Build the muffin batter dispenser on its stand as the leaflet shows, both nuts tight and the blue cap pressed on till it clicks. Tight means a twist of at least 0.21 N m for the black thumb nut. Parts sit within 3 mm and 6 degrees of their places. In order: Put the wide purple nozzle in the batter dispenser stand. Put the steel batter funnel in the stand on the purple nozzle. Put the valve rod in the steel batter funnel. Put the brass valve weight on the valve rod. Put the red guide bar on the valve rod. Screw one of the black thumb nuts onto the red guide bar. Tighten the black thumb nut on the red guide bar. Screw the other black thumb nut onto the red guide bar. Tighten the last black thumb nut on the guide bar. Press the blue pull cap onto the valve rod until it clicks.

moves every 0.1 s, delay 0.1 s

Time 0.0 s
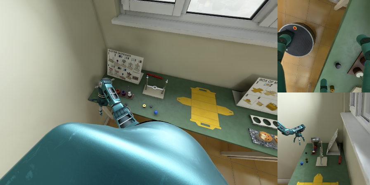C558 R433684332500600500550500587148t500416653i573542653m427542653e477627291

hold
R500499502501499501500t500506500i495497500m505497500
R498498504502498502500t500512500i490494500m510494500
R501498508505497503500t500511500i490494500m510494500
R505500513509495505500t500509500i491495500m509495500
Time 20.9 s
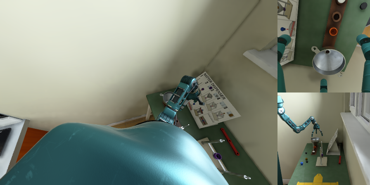C558 R584662336501600499400501502148t500416652i573542653m427542653e533630287

R469515536501491501500
R474514530501492500500
R482512520501495500500
R490510511
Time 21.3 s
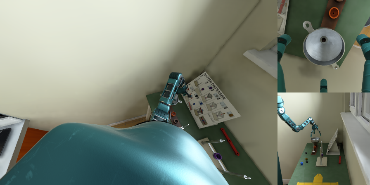C558 R573667349500600500400500491148t500416652i573542653m427542653e528629290

R496505504500499500500
R499501501
hold
hold
R500505500
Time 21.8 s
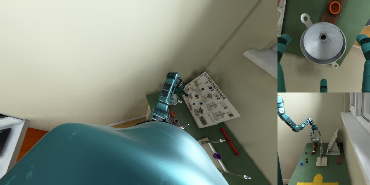C558 R572669351500600500400500490148t500416652i573542653m427542653e527629291

R501511500
R501519499
R501526500
R501527500
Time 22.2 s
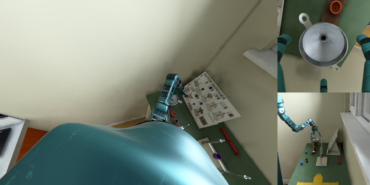C558 R572675350500600500400500490148t500416652i573542653m427542653e527630290

R501523500501500500500
R500517500
R499511500
R500505500
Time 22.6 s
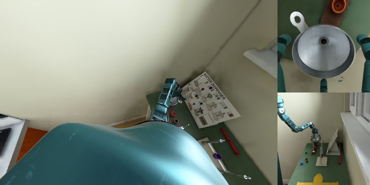C558 R572684351500600500400500490148t500416652i573542653m427542653e526631289

R500502500
hold
hold
Rt500506500i496498500m505497500
hold
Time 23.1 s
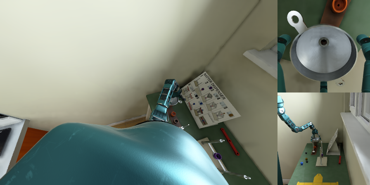C558 R572685351500600501400500490148t500418652i572542653m428542653e526631289

Rt500505500i496498499
Rt500503500i497498499m503498499
Ri496498500m503498500
Rt500502500i495497500m504498500
Rt500502502i494497502m504497502
Rt500509503i486492503m513493503
Rt500516504i478487504m521487504
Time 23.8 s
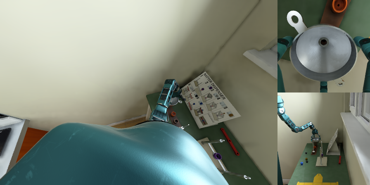C558 R572685351500600501400500490137t500423652i566538652m433538652e526631289

Rt500517502i477486503m523487503
R500497500t500516502
R500493500
R500485500
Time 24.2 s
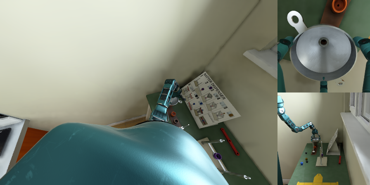C558 R572684350500600501400500490134t500425653i565538653m435538653e526631289

R500477500
R504471499500501500500
R511469498500503501500
R521469492500505501500
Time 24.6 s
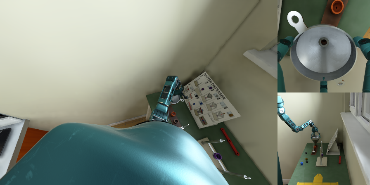C558 R574673350500600501400500492134t500425653i565538653m435538653e528629291

R530470482500507500500
R533473470500507500500
R530476460499506500500
R525480453499505500500
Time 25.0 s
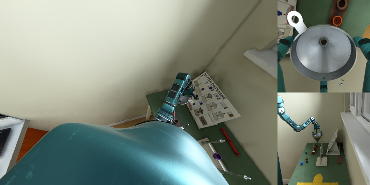C558 R586662338499600501400499502134t500425653i565538653m435538653e534629288

R521482451500505500500
R518484450500505500500
R516484449499505500500
R515484448499505500500
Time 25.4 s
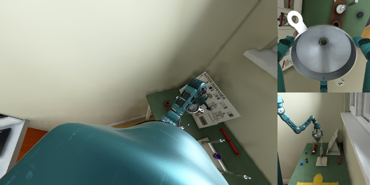C558 R594656320499600501400499508134t500425653i565538653m435538653e538631281

R515484449499506500500i477486503m522486503
R514484448499507500500
R514484449500508500500
R514483449500509500500t500515502i477486503m522486503
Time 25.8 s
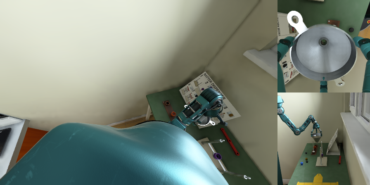C558 R601648295500600501402499519134t500425653i565538653m435538653e542634270

R515483449499510500500i477486503m522486503
R517482450499511500500i477486503m522486503
R519482450499512500500i477486503m522485503
R521484451499513500500i477486503m522485503
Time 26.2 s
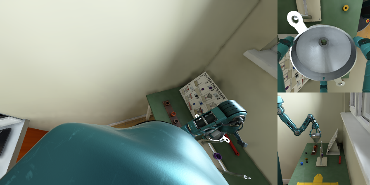C558 R608641273500600501406499534134t500425653i565538653m435538653e550632263

R524485452500514500500i477486503m522485503
R529489455500515500500i477486503m522485503
R534495459499516499500i477486503m522485503
R536506465499516499500i477486503m522485503
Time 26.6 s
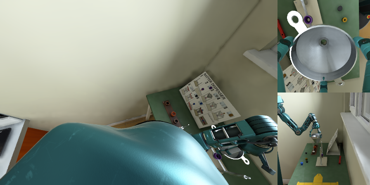C558 R620637254499600501416499554134t500425653i565538653m435538653e560626255

R537519472499514499500i477486503m522485503
R533529479500511499500i477486503m522485503
R524534484500508499500i477486503m522485503
R515530488500505499500i477486503m522485503
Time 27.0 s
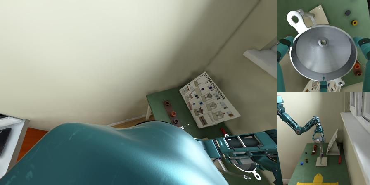C558 R632646245499600501426499567134t500425653i565538653m435538653e563623251

R508521492499503499500i477486503m522485503
R503511496i477486503m522485503
Ri477486503m522485503
R500500501i477486503m522485503
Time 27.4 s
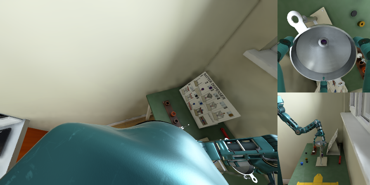C558 R636654241500600500428500570134t500425653i565538653m435538653e563623249

Ri477486503m522485503
Ri477486503m522485503
Ri477486503m522485503
Ri477485503m522485503
R499501500i477485503m522484503
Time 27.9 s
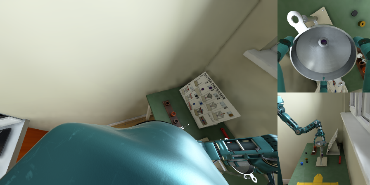C558 R636654241500600500428500570134t500425653i565538653m435538653e563624249

R499503500i477485503m522484503
R499504500i477485503m522484503
R499504500i477485503m522484503
R499504500i477485503m522484503
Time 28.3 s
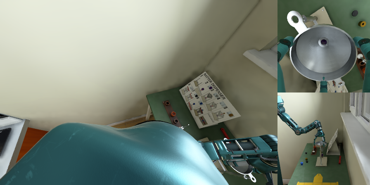C558 R636656241500600500428500570134t500425653i565538653m435538653e563624249

R499505500i477485503m522484503
R499505501i477485503m522484503
R499504501i477485503m522484503
R500504500501500499500t500514502i477485503m522484503
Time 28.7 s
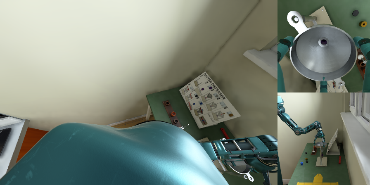C558 R636658242500600500428500570134t500425653i565538653m435538653e562625249

R500504500i477485503m522484503
R500504500500500500500i477485503m522484503
R500504500i477485503m521484503
R500504500i477485503m521484503
